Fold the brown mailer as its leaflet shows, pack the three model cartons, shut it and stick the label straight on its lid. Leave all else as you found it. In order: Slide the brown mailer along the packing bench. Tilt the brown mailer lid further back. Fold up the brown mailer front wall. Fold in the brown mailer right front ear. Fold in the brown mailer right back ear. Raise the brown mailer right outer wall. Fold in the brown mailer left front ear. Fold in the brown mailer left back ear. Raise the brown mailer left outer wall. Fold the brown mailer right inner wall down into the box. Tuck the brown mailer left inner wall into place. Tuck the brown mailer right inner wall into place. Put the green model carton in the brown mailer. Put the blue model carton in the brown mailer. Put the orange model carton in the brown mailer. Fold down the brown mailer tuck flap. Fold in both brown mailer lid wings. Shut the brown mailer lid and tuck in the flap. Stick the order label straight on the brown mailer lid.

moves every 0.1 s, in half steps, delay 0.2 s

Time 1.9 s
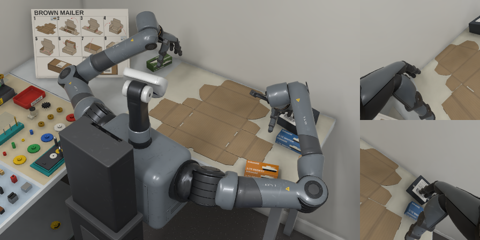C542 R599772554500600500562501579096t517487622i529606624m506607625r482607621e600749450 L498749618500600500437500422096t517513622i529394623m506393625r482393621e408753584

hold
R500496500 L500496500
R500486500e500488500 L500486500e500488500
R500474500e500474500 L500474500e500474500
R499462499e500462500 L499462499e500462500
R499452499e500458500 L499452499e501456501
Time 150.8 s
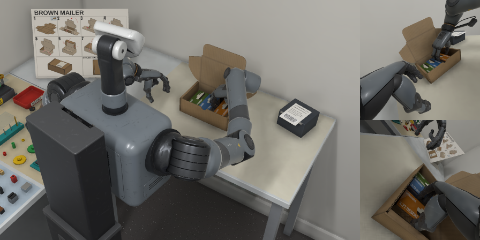C542 R552792596512597519416500555054t517511624i527582625m506582625r487541560e552743489 L488774593528595490429514431062t517492624i527414625m506414625r487460567e389765533

R501494499
R501472499
R501448499
R501430499i500499500
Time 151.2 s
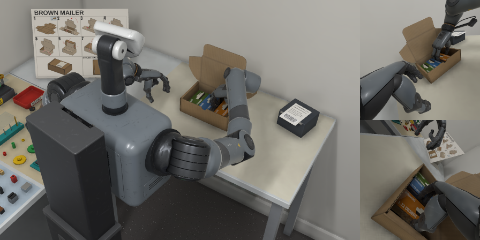C542 R552791596512597519416500555057t517510623i527584625m506582625r487541560e553742489 L488775593528595490429514431062t517492624i527414625m506414625r487460567e389765533

R502426496t500501501r500499503
R502446496t500502501r500499505
R500474497r500499505
hold
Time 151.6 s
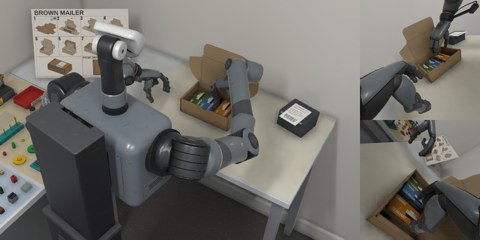C542 R552778595512597519416500555058t516509623i527583625m506582625r487541561e555740489 L489774593528595490429514431062t517492624i527414625m506414625r487460567e389765533

Rr500500502
hold
hold
R496500498 B501500499
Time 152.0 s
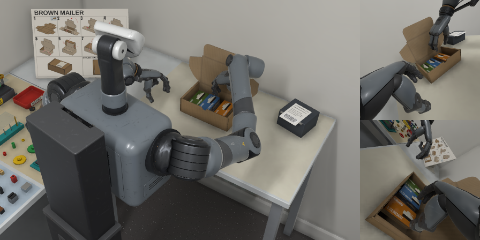C542 R553775595512597519416500555056t517510624i527583625m506582625r487540566e556739489 L489774593528595490429514431062t517492624i527414625m506414625r487460567e389765533

R490500498 L501500499 B503500497
R485500495500498500500 L507500499500502500500 B507500493
R481500491 L513500499 B510500489
R479504489 L516500499500502500500 B512500487
R474504489500498500500 L514502498500502500500 B513500487
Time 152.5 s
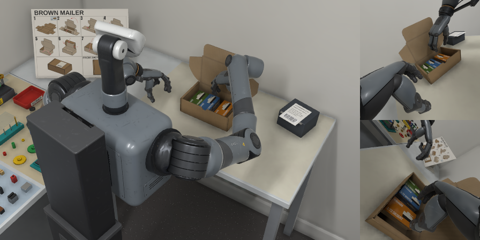C542 R552775595512597519416500555056t517510624i527583625m506582625r487540566e557740488 L491774593528595490428514432062t517492624i527414625m506414625r487460567e391765535

R468498492500496500500 L506500497500502500500 B513500488
R468498497500496500500 B510500490
R473500503500496500500 L494498500 B507500493
R479500503500496500500 L490500501500498500500 B504500496
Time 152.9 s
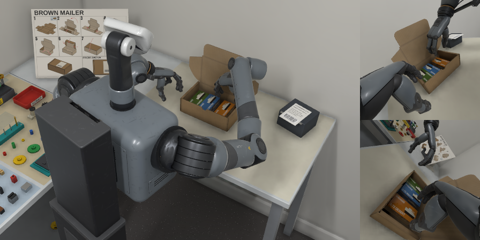C542 R555775593513597519418500557056t517510624i527583625m506582625r487540566e561743486 L502775596527595489425514436062t517492624i527414625m506414625r487460567e398765542

R483498505500496500500 L487500501
R487498507 L489500502500498500500
R491498505500498500500 L490498501500498500500
R496500504 L494498503500498500500
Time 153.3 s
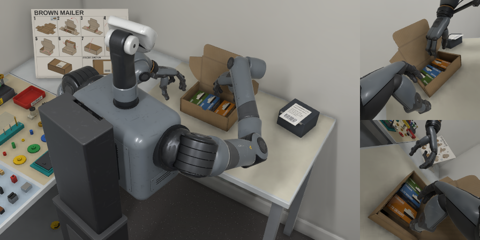C542 R554775594512597519417500555056t517510624i527583625m506582625r487540566e561743488 L504775597527595488424514436062t517492624i527414625m506414625r487460567e400765544

L499500501
hold
hold
R499492499 L500500500503504500500i500499500m500501500
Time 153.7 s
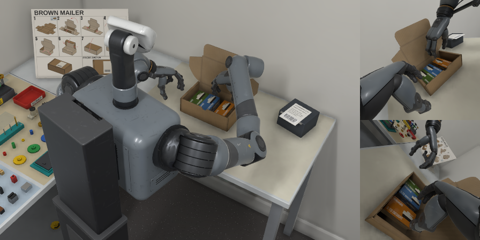C542 R552775595512597519416500555056t517510624i527583625m506582625r487540566e561743489 L502775597527596489425514435062t517492624i527414625m506414625r487460567e399765543

R492456497501508501500t500505500i499494500m500494500 L506498503511518503500t500494500i500504500m500506500
R485414492501516504500t500511500i499489500m500489500 L513496505522534507500t500488500i499510500m500512500
R481394491503520506500i499489500m500490500 L517496506527544508500m500512500
R481392491503522506500t500504500i499494500m500495500 L515498508528546507500t500490500i499511500m500511500
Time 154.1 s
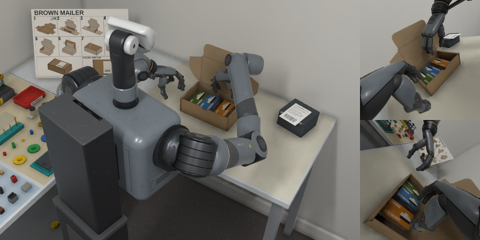C542 R551766594512597519420498559046t517515624i526577625m506577625r487540566e562742488 L504774598524597494417517447051t517487624i527419625m506420625r487460567e398763547

R482394495504528507500t500504500i500497500m500498500 L515496508528546507500t500497500m500506500
R485396498505534509500t500502499i500497499m500498499 L514496506527544508500t500497500i500505500
R489406502505542512500t501507498i500496499m500496499r500500498 L514496506525544507500t500501500i500503500
R495418510507548513500t500501500i500501500m500500501r500500501 L514498506527544505500t500496499i500504499m500503499r500500499
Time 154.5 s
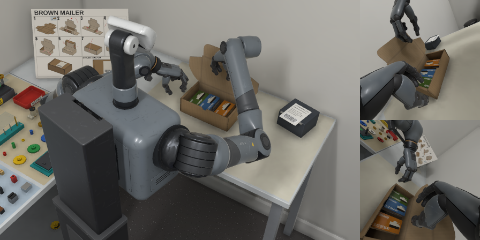C542 R547746593511597520431493572034t517521624i526571625m506571625r487540566e564740488 L506774600519598505405520478033t517479624i526429625m506430625r487460567e397758554

R501440518508552514500m500501501r500500501 L514498506528546507500t500497500i500500499m500500499r500500501
R506460527506554516500 L515498508528546507500r500500501
R511476536506554516500e492488515 L515498508528544507500m500499500
R518488540507554513500e500484511 L514498506527544508500
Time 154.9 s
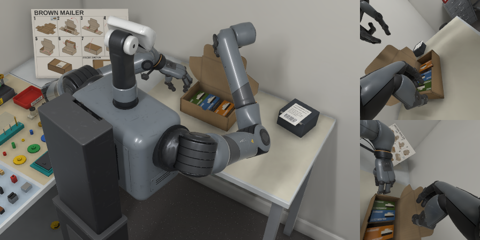C542 R546730596508597521462484591031t517523624i526571625m506570625r487540567e563737491 L509773602518596519402516514029t517476624i526431624m506431624r487460567e398752562

R520496539508554512500e495488513 L514498506527544508500m500500501
R518498535509554513500e500484511 L515502510525542507500r500500499
R516500532508554514500e498480513 L523528528517528503500
R516504529508554514500e498478513 L529550544
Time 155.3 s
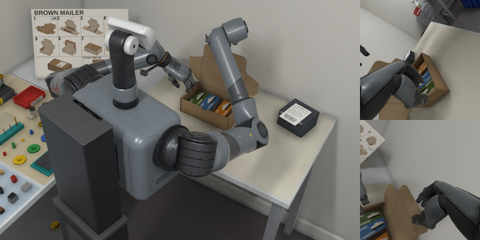C542 R550728604507597522503477597032t517523624i526571625m506570625r487540567e562734494 L513773604522592532412504547029t517476624i526430624m506430625r487460567e401746569

R517510530508552514500e494478517 L521540532
R519512532508546512500e497472517 L509514513500500500500
R511508520504530507500e495480513 L500500500
R505502506503514503500e495494507
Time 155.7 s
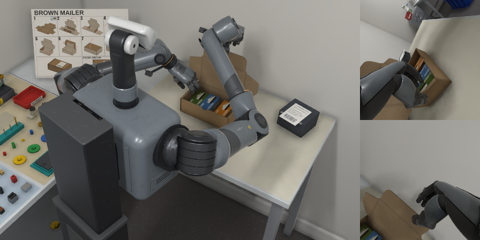C542 R554729611506597525543475587032t517523624i526571625m506570625r487540567e561729497 L518781610523591535416501555029t517476624i526430624m506430625r487460566e407747573

Re499500501
R503500500
hold
L500500500
